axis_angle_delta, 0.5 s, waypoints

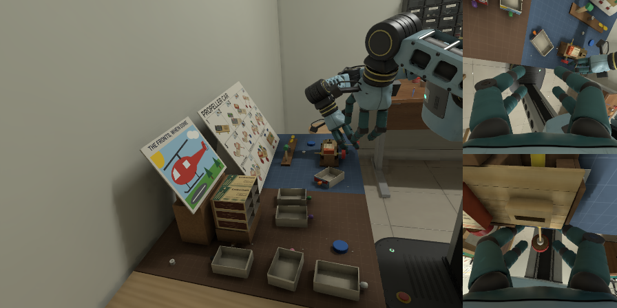R 343 14 33, -50 13 -86, -3 -99 -14, 43, tips 19 -30 131, 19 29 131, -19 29 130, -19 -28 131. L 342 282 201, 16 -37 -91, 24 -88 40, 42, tips 19 28 131, 19 -29 131, -19 -29 131, -19 29 131. Base. Camera 405 947 450, 35 -84 -41, -94 -32 -14

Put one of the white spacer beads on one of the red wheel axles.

right position: -3.9 -0.1 0.4; rotation: -0.27 -0.96 -0.04 16.8; gripper: 4.2; thumb: 0.0 0.0 0.0; index: 0.0 0.0 0.0; middle: 0.0 0.0 0.0; ring: 0.0 -0.1 0.0
left position: 0.0 0.0 0.0; gripper: 4.2; thumb: 0.0 0.0 0.0; index: 0.0 0.0 0.0; middle: 0.0 0.0 0.0; ring: 0.0 0.1 0.0
base: 0.0 0.0 0.0
